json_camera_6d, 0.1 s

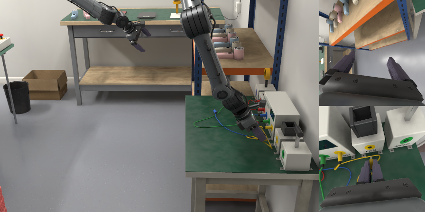R 415 125 1547, 63 72 29, -6 42 -90, 11. L -79 -356 2126, 59 45 67, -31 89 -33, 94. Base. Camera 833, -2 -91 -42
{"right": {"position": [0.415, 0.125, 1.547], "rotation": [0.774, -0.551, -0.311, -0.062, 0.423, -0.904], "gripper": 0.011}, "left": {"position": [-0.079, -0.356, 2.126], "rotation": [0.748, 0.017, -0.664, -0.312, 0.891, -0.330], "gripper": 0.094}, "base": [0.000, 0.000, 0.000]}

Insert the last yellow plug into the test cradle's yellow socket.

{"right": {"position": [0.427, 0.124, 1.544], "rotation": [0.774, -0.551, -0.311, -0.062, 0.423, -0.904], "gripper": 0.000}, "left": {"position": [-0.079, -0.356, 2.126], "rotation": [0.748, 0.017, -0.664, -0.312, 0.891, -0.330], "gripper": 0.094}, "base": [0.000, 0.000, 0.000]}
